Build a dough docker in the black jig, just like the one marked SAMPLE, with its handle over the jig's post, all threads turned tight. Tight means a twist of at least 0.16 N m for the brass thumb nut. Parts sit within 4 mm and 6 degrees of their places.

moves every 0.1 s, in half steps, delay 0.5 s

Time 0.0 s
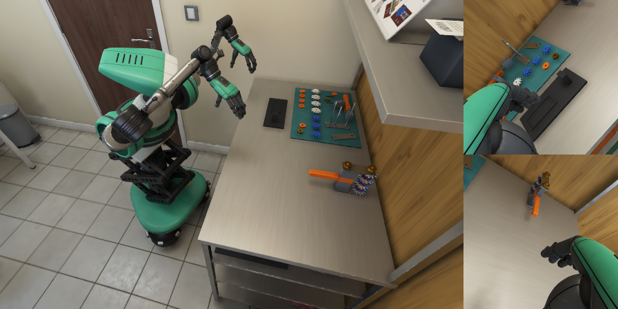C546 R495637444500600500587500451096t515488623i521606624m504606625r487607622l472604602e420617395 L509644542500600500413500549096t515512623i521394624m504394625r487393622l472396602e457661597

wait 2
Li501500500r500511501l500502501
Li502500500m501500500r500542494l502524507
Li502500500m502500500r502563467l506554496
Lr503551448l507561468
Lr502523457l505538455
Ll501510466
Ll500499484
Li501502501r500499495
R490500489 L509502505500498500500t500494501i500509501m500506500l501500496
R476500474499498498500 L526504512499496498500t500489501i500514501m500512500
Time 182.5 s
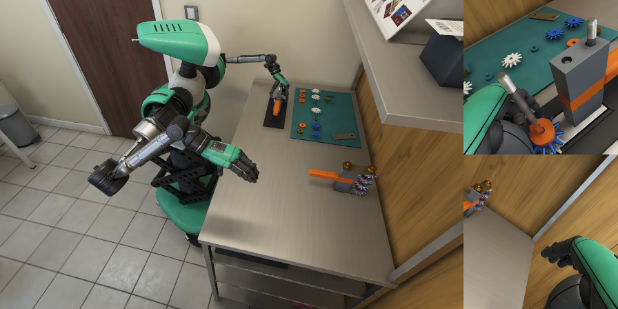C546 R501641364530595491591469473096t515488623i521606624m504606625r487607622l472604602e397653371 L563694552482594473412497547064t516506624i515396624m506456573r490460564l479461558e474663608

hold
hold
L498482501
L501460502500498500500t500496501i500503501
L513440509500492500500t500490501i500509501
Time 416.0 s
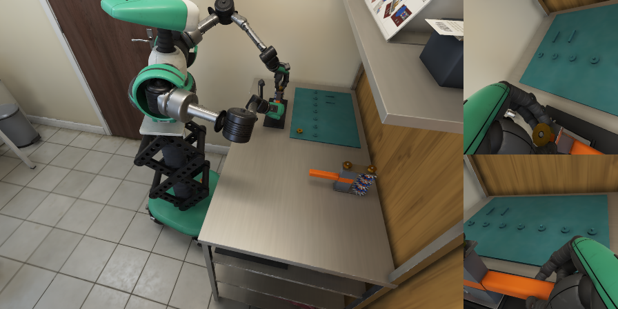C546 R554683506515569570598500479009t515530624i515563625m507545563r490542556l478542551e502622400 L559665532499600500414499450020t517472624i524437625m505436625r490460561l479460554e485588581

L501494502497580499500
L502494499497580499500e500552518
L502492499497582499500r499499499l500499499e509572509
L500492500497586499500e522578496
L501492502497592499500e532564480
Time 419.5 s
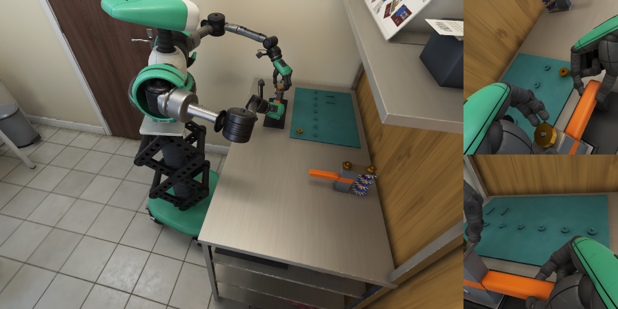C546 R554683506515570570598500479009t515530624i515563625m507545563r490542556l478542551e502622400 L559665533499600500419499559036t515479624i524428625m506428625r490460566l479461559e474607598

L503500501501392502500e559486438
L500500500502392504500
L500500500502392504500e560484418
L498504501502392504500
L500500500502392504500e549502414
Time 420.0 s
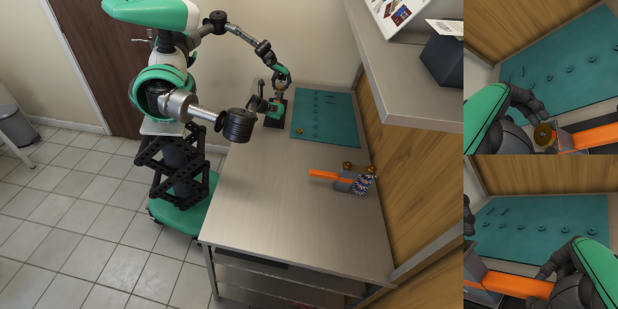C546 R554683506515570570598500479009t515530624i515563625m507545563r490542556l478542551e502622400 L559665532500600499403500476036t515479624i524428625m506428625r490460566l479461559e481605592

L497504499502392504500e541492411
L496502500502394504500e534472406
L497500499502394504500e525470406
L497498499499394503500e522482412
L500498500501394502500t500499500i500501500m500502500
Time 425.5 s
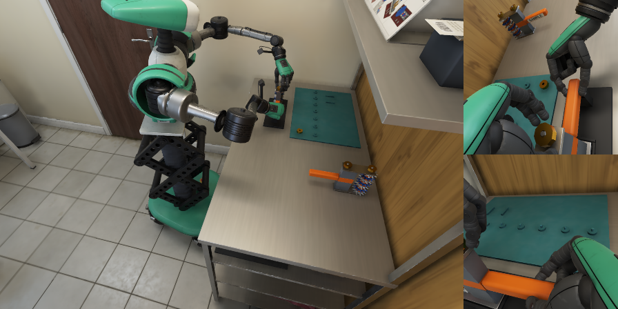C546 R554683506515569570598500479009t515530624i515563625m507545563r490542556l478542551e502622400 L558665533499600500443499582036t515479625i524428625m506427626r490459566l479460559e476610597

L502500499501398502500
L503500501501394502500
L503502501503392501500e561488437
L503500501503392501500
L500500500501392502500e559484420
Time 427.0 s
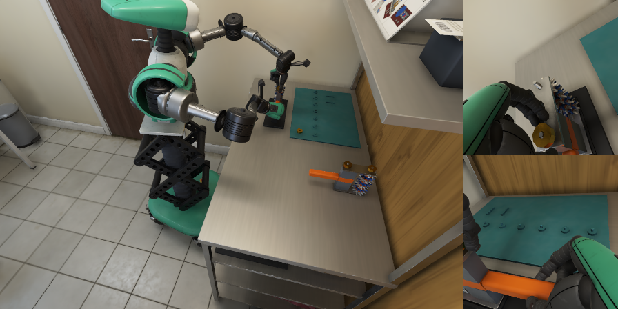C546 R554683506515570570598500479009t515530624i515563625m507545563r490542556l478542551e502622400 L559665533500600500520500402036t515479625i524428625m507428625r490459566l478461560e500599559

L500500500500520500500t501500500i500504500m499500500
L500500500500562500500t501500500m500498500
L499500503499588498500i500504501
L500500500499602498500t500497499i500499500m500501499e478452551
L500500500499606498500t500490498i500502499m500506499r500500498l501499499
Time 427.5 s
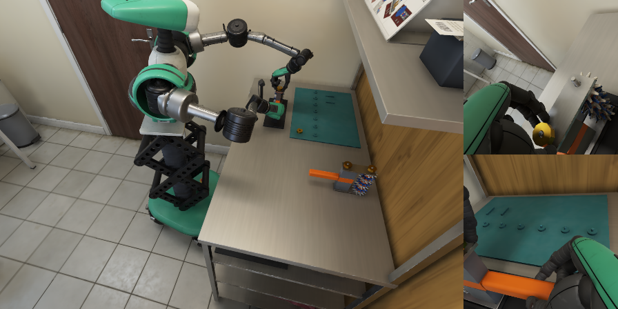C546 R554683506515570570598500479009t515530624i515563625m507545563r490542556l478542551e502622400 L559665533500600500577500436027t514475625i524432625m507433625r490459566l478461560e503603547

L500500500502606499500t501484496i499505498m500509498r500500497l501500497e471458559
L500500500501606497500t500482495i499507498m500508497l501500497
L498498501499606498500r500500497l501500497e460470573
L499498503499606498500m500507497r500500497
L499498503499606498500l500500498
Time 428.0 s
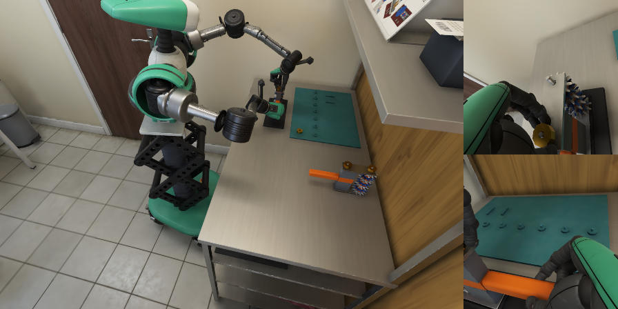C546 R554683506515569570598500479009t515530624i515563625m507545563r490542556l478542551e502622400 L559665533500600499511499401024t516473624i524435625m506434625r490459566l479461559e498592557

L499496503499606498500r500500497l500500498e447518592
L501496502499604498500
L501496502499604498500r500499497l500499498
L501494502499600498500
L502494504497592499500e463520542
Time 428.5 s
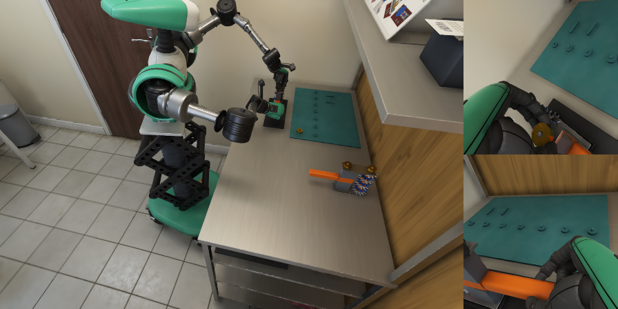C546 R554683506515569570598500479009t515530624i515563625m507545563r490542556l478542551e502622400 L559665532500600500425500434021t517472624i523436625m507435625r490460561l479461555e488587576

L502494504497586499500m499508497r500499498l500499499
L503494501496582497500
L504492500496578497500e499558521
L503492501497580499500t499484495r499499499l500499499e506580513
L501492502497588499500e521580497
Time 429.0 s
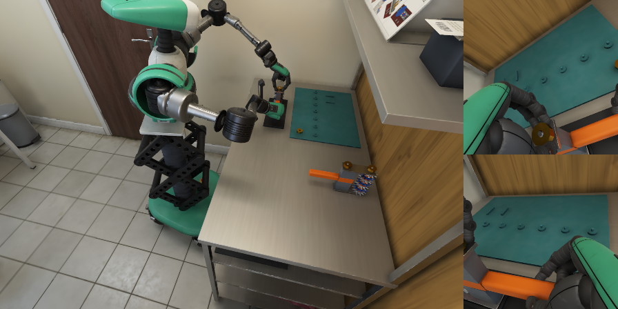C546 R554683506515570570598500479009t515530624i515563625m507545563r490542556l478542551e502622400 L558665532499600501402499519021t517471624i523436625m507434625r490459558l479460552e476593593

L501492502497594499500e533556477
L500494500498600496500
L500492500498604496500
L500492500499606498500
L500494500499608498500t499490497i500504499m500506498e573504407
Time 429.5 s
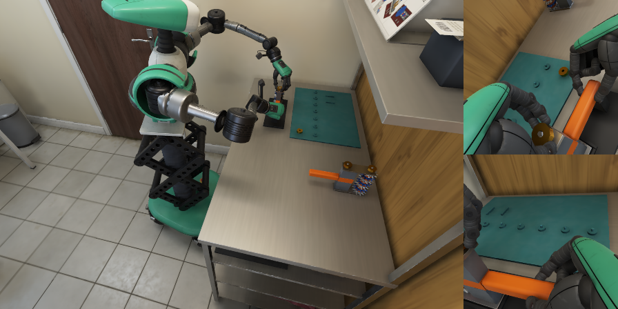C546 R554683506515570570598500479009t515530624i515563625m507545563r490542556l478542551e502622400 L558665533499600501441499581021t517471624i523436625m506434625r490458556l478458551e476608597

L499494498499608498500t500498500i500501500m500501500
L499494498502596499500t500501500i500499500m500499500
L499494498502556499500t500501500i500498500m500498500
L499496498503520501500t499501500i500498500m500497500
Lt498501499i500497500m500497500
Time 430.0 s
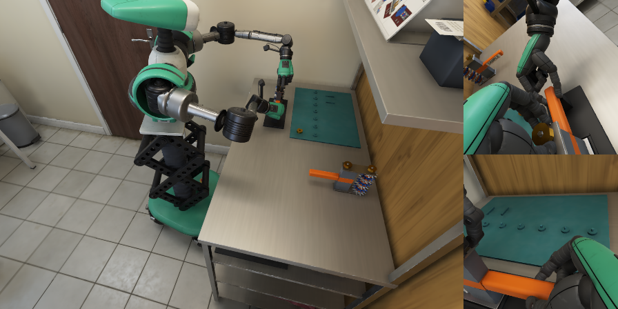C546 R554683506515570570598500479009t515530624i515563625m507545563r490542556l478542551e502622400 L558666533500600499529501596021t517471624i524436625m506434625r490457556l478458551e491615581

Lt498504499i500495500m500496500r500501502l500501501
L500498500502500499500t497504499r501503503l501503503
Lt498503500i500497500r500502506l500501504
L501500502502476499500i500498500r500501504l501501503
L501500502501432502500r500500503l500499504e464498573
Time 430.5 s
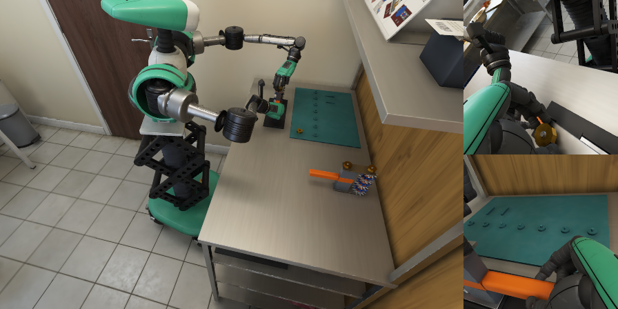C546 R554683506515570570598500479009t515530624i515563625m507545563r490542556l478542551e502622400 L558665533500600499567501574028t518475625i524433625m506431625r490457556l478458551e498615567

L499498503501400502500r500500502l501501504
L496496502500388500500r500500502l501501504
L497498499498386501500r500500502e425488597
L499498498498386501500r500500502
L499500498498390501500r500500502
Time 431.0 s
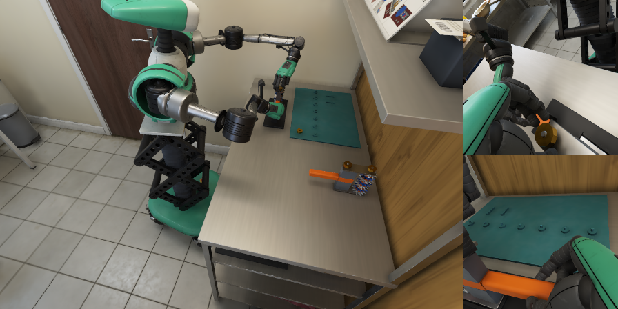C546 R554683506515569570598500479009t515529624i515563625m507545563r490542556l478542551e502622400 L559665533500600501550500586036t515479624i524428625m506428625r490460562l478460556e496615573

L499500498498400501500
L499500498500410500500e467470525
L499500498500414500500
L499500498500414500500
L501498497500408500500e508504494
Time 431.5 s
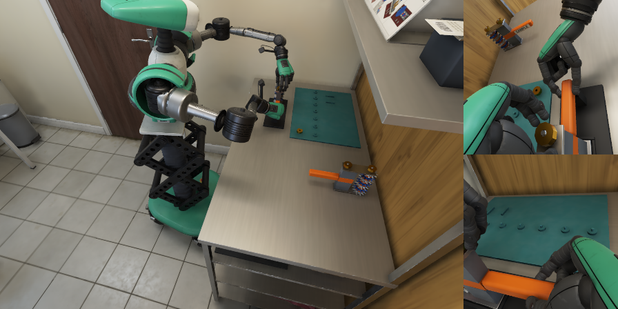C546 R554683506515569570598500479009t515530624i515563625m507545563r490542556l478542551e502622400 L559665533499600501454499589036t515479624i524428625m506428625r490460565l479461560e478611595

L502500499501398502500
L503500501500398500500t500496500i500503500m501505500
L503500501500416500500i500504500
L502500499500442500500t500496500m500505500
Lt500497500i500504500m500505500
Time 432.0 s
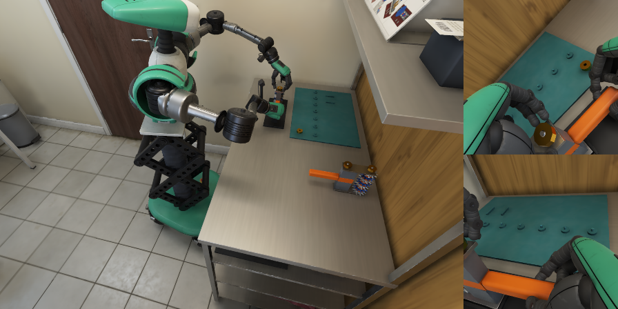C546 R554683506515570570598500479009t515530624i515563625m507545563r490542556l478542551e502622400 L558665532499600500404499530036t515479624i524428625m506428625r490460566l479461560e474607598

Lt500497500i500504500m500505500
L499500503501502502500t500501500i500504500m500505500
L498500501501512502500i500504500m500500499
L498500501500528500500i500504500m500500499
L498500501500546500500i500504500
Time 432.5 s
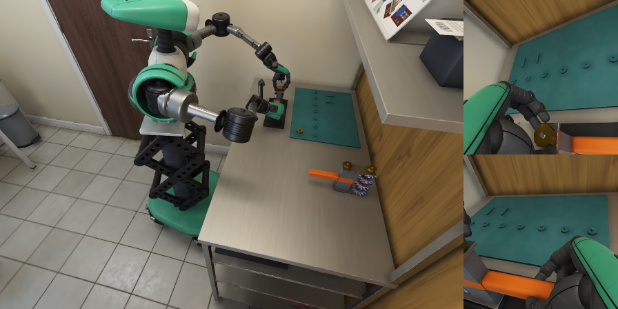C546 R554683506515569570598500479009t515530624i515563625m507545563r490542556l478542551e502622400 L559665532501600499405500468027t515475624i524432625m506434625r490460566l479461560e482607591

L498500501500570500500t500496500i500501500m500502500
L497498499499586498500t501483496i499507498m499508497r500499498l500500498
L497498499499592498500t502472491i498513495m499513494r500500497l500500497
L497498499499592498500t503468488i497517493m499516493r500500497l501500497e486506511
L499496498499592498500i497517493r500500497l501499497
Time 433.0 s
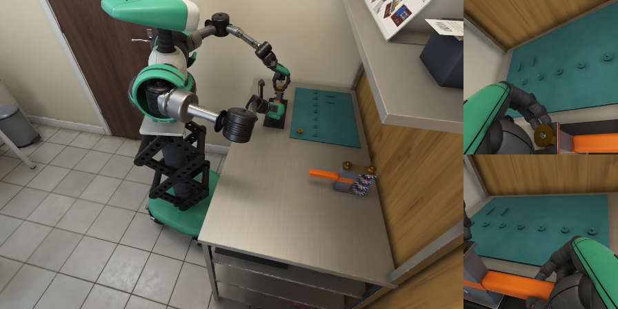C546 R554683506515569570598500479009t515530624i515563625m507545563r490542556l478542551e502622400 L559665532500600500401500486025t515477624i524437625m507435625r490460566l479461560e479608594

L500496500498586496500t503469488i497518493r500500497
L500494500496570497500r500500497l500500498
L497494499497556499500r500500497l500500498
L497496499499550498500
L499496498499550498500m500515493r500499498l500499498
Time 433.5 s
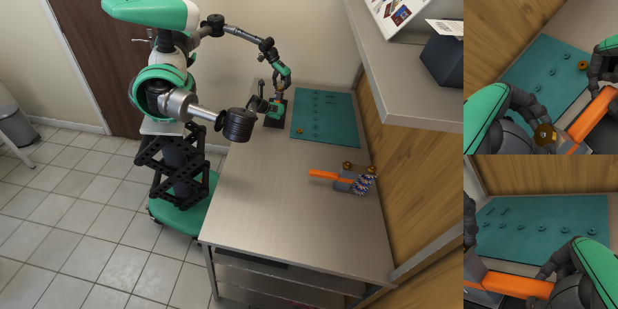C546 R554683506515570570598500479009t515530624i515563625m507545563r490542556l478542551e502622400 L559665532499600501421499561020t515473624i524437625m506438625r490460562l479461556e474610598

L500494500500548500500e526502476
L500494500500542500500
L497494499499526498500r499499499l500499499
hold
L498494501
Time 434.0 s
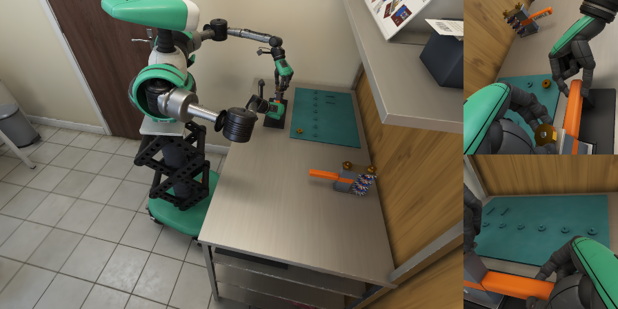C546 R554683506515570570598500479009t515530624i515563625m507545563r490542556l478542551e502622400 L558665532500600499463500593020t515473624i525437625m506438625r490460558l479460553e479615594

Lr500499499l500499499
L499496498500502500500
L499496498500512500500
L498496501500520500500
L498496501500524500500
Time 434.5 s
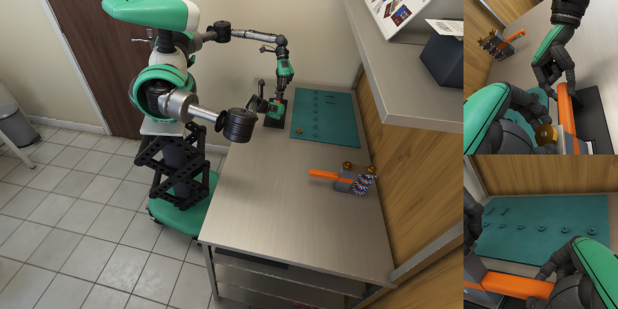C546 R554683506515570570598500479009t515530624i515563625m507545563r490542556l478542551e502622400 L558665533500600499482501598020t515473624i525437625m507438625r490458557l478459552e482615591

L498496501500522500500
hold
L498496501500504500500
hold
hold
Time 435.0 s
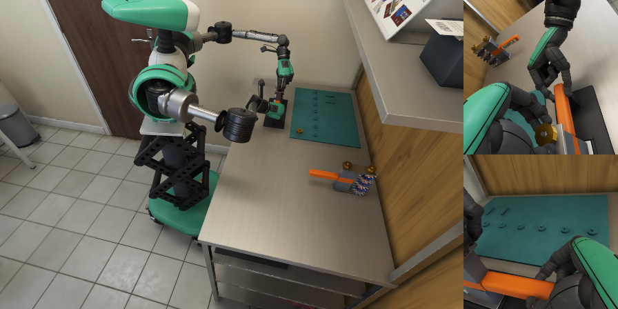C546 R554683506515570570598500479009t515530624i515563625m507545563r490542556l478542551e502622400 L558665532500600499494501600020t515473624i525437625m507438625r490458556l478458551e485616589

L500496500500510500500
L500496500500520500500t504469487r500499500
L498496501500524500500
L498496501499524498500
hold
L498496501500506500500
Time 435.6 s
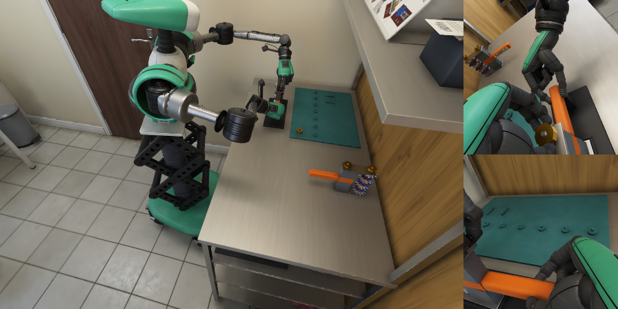C546 R554683506515570570598500479009t515530624i515563625m507545563r490542556l478542551e502622400 L558665533500600500500500600020t515473624i525437625m507438625r490458556l478458551e486617587

L498496501
hold
Rt502513496i502488496r500501500 Lt503476492i497514495m499512494
Rt501504499i501496499 Lt501492498i499505498m499504498
Rt500499500i500501500r500499500 Lt500501500i500499500m500499500
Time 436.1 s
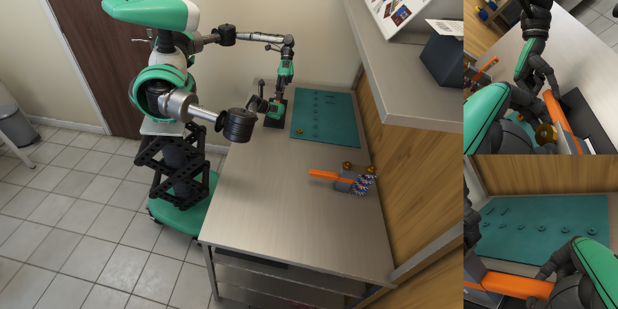C546 R554683506515569570598500479009t515530624i515563625m507545563r490542556l478542551e502622400 L558665533500600499517501599020t516472624i525437625m507438625r490457556l478458551e489617584

Rt500499500i500501500r500499500 Lt500501500i500499500m500499500
Rt500498500i500502500 Lt500501500i500499500m501499500
Rt500498500i500502500 Lt500502500i500498500m500498500
Rt500495500i500506500m500499502r500500501l500499501 Lt500505500i500494500m500494500r500501501l500501501
Rt500490500i500510500m500499505r500499502l500499504 Lt500509500i499489500m499487499r500500503l500500503
Rt500492500m500500506r500499506l500499503 Lt500507500i499491500m499490500r500501504l500501504
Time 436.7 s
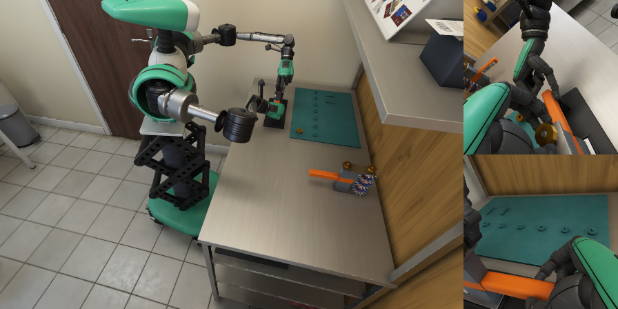C546 R554683506515570570598500479012t515528624i515565625m507545563r490541556l478542551e502622400 L558665533500600500518500598024t516475624i525435625m507436626r490457556l478458551e489617584

Rm499500506r500499504l501499506 Lr500501503l501502506
Rm499500505r500500503l501499504 Lt500501500m500499500r500503504
Rm500499504r500500502l501499504 Lr500502504l500501502
Rr500500502 Lr500502503l500500502
Rm500500502r500500502 Lr500500502
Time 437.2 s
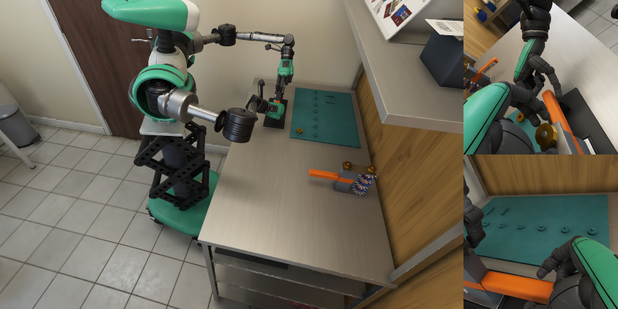C546 R554683506515570570598500479025t515519624i515574625m507544568r490540559l478540554e502622400 L558665533500600499518501598043t516482624i525425626m506424625r490458559l478458553e489617584

Rr500500502 Lr500500502
Rr500500502
Lr500499501l501501501
Rt500503500i500497500 L500498500500496500500t500497500i499503500m500503500r500499501
Rt500505500i500495500 L500498500500480500500t500498500i499502500m500501500e488492517
L498500501500462500500t500492499i499504499m500503499r500500499l500500499
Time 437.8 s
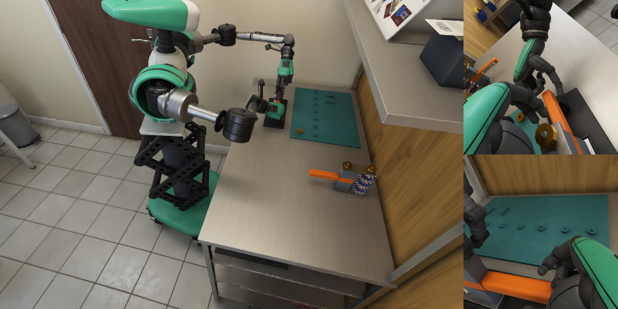C546 R554683506515570570598500479027t515518624i515576625m506544574r490540565l479539559e502622400 L558665533500600500518501598045t515483624i524424625m506423625r490461565l478460559e489617584

Rt500504500i500495500 L498500501501438502500t499497500i500502500m500503500r499500500l500500499
Rt500504500i500495500 L498500501501418502500t500496500i500503500m500503500r500500499
Ri500495500 L499498498500408500500t500501501i500500501m500501501r500500501e447480550
Rt500504500i500495500 L499498498500410500500t500497500i500502500m500502500r501500500
Rt500504500i500495500 L499498498498426501500t500501500i500499500m500500501r500500501l500500501
Rt500504500i500495500 L499502498498446501500t500501500m500499500
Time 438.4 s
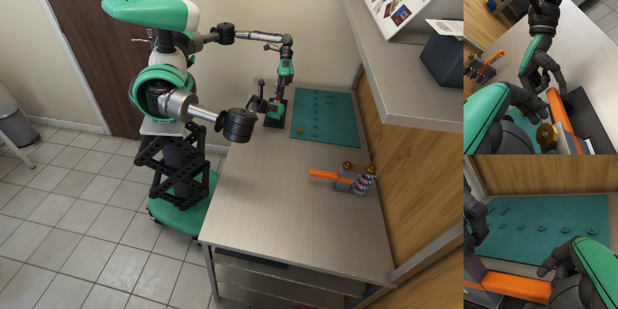C546 R554683506515569570598500479021t515522624i515572625m506544574r490540566l479539559e502622400 L558665533500600500499500600037t515479624i523427625m506426625r490460566l479461559e484616589

Rt500504500i499500500 L502500499500470500500i500499500m500499500
Rt500503499i500496499
Rt500509498i501489497m500500498r500501498l500500498
Rt501515495i502483494m500500497r500500497
Rt502516495i503483494m500500497r500500497l501500497
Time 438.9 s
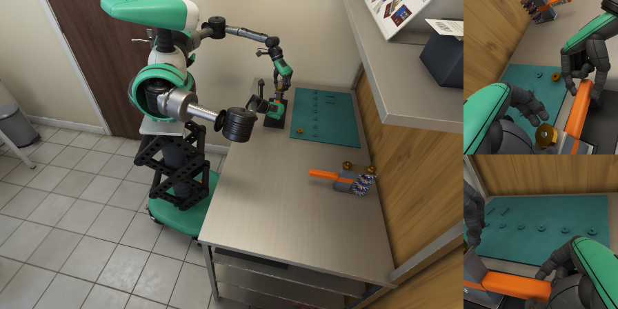C546 R554683506515570570598500479012t515527624i516565626m506544574r490540566l479539559e502622400 L558665533500600500432500574034t515477624i523428625m506428626r490460566l479461560e474611598

Rt502518495i503483494m500500497r500500497
Rm500500497r500500497l501501497
Rm500500497r500500497
Rt501517495m500500497r500500497l500500498
Rm500500497r500501497l500500498
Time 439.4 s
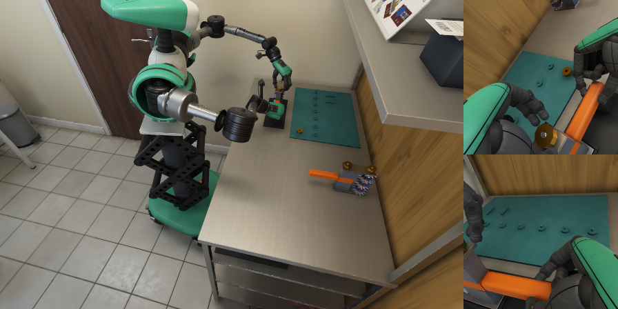C546 R554683506515570570598500479009t515529624i515562625m506544572r490540563l479539557e502622400 L559665532500600500426500568036t515478624i523428625m506428625r490460566l478461560e474611598

R501498502
Rm500500497r500501498l500501498
hold
hold
Rm500501498r499501499l500501499 Lt500495500i500505500m500505500
L498498501500504500500
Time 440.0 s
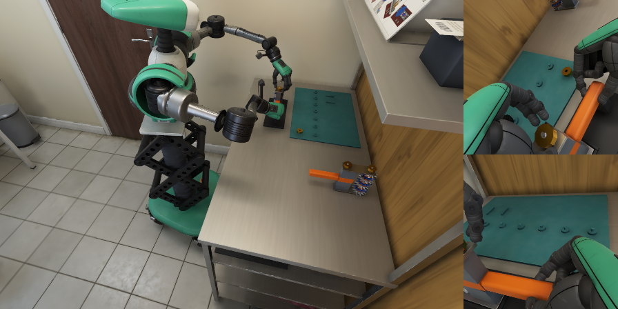C546 R554683506515570570598500479009t515529624i516562625m506544566r490541558l479540553e502622400 L559665532500600500426500568036t515478624i523428625m506428625r490460566l478461560e474611598

Li500505500m500505500
L500500500500508500500t500501500i500505500m500505500
L500500500500522500500i500505500m500505500
L500500500500538500500i500506500m500505500
L500500500500546500500i500503500m500501500e516506488
L498498501499546498500t501487497i499506498m500505497r500500499l501500499
L498498501499530498500t502474493i498511496m499510495r500500497l501500497
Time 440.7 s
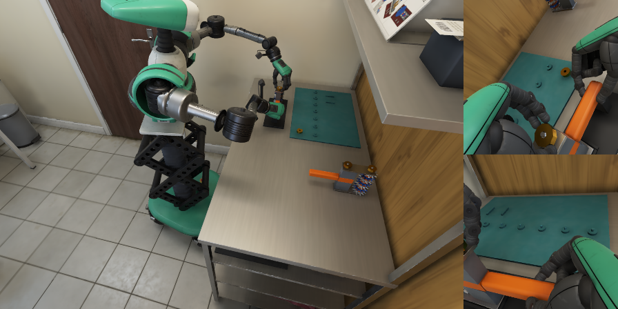C546 R554683506515570570598500479010t515529624i515562625m506545563r490542556l478541551e502622400 L558665533500600500428500569027t515475624i523433626m506433625r490460566l478461560e474611598

Lt503466487i498517493m499514493
Lt503471490i498516494m499512495r500500497l501500497
Lt503478493i498514495m500510496r500500497l501500497
L497498499500502500500t503478493r500500497
L497498499500518500500r500500497l500500498
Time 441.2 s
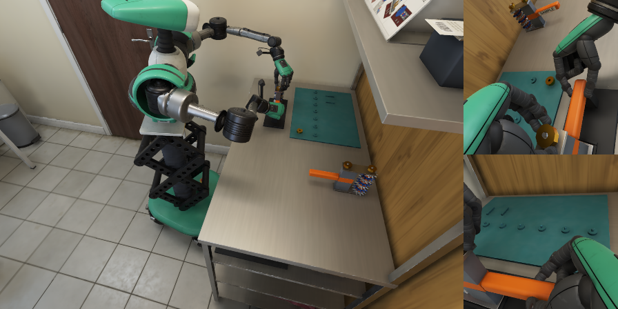C546 R554683506515569570598500479010t515529624i516562625m506545563r490542556l478541551e503622400 L558665533500600500455500589022t515475624i523437626m506438624r490460566l479461559e478614596

L500498500500532500500t503477493r500500497l500500498
L500498500500524500500
L500498500500510500500r500499498l500499498
L497498499t502475492i498515495
Lt502472490i498516494m500511495r499499498
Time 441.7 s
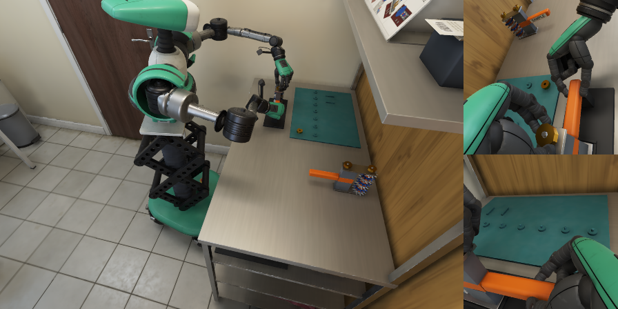C546 R554683506515570570598500479010t515529624i516562625m506545563r490542556l478541551e502622400 L558665533500600500458500591020t514473624i523437625m506439624r490460561l479461555e478614595

Lt503469488i498518493m500512495r499499499l500499499
Lt503467487m499513494
L500498500500508500500i497518493r500498499l500499499
L500498500500522500500l500499499
Rt503517495r500501500 L499498498500532500500
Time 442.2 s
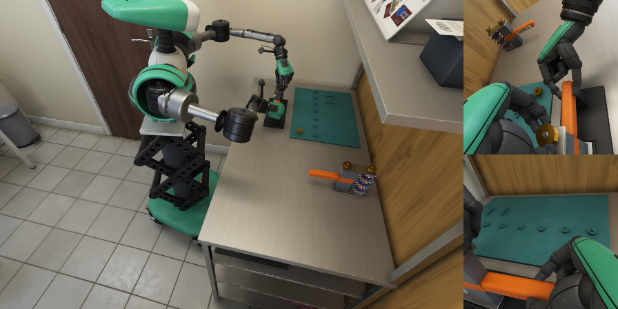C546 R554683506515570570598500479010t515529624i516562625m506545563r490542556l478541551e502622400 L558665533500600500472500596020t515473624i524437625m506440624r491460558l479460552e480615593

L500498500500534500500
L500498500500536500500e523498473
L500498500500536500500
L499498498500528500500
L499498498500514500500t498469487i496520492m501511495
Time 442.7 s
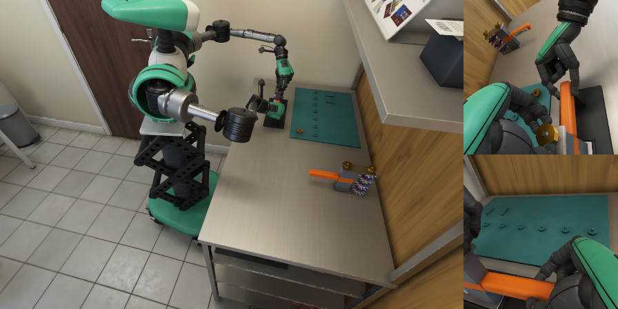C546 R554683506515570570598500479010t515529624i516562625m506545563r490542556l478541551e502622400 L558665533500600500481500598019t516473624i525437625m505440624r490458556l478459551e483616591

hold
hold
Lt497476492i496515495m500508497
L498498501t498491498i498505499m500503499
Lt500501500i500499500m499500500
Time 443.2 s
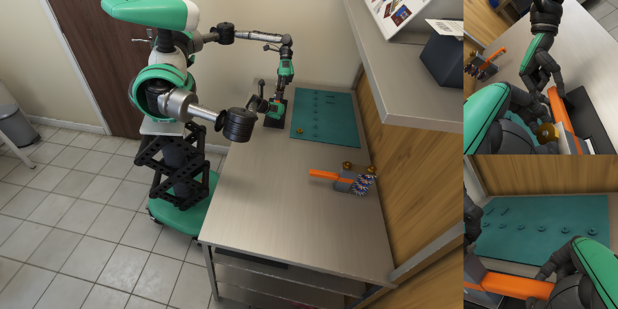C546 R554683506515570570598500479010t515529624i516562625m506545563r490543556l478541551e502622400 L559665533500600500509500600018t520473624i525437625m505441624r490457556l478458551e488616585

Lt500501500i501499500m500499500
Lt500501500i500499500m500498500
Lt499501500i500498500m500497500
Lt499505500i500494500m500492500r500501501l500501501
Lt497506500i499493499m501488500r500501504
Lt496503500m501488500l500501504
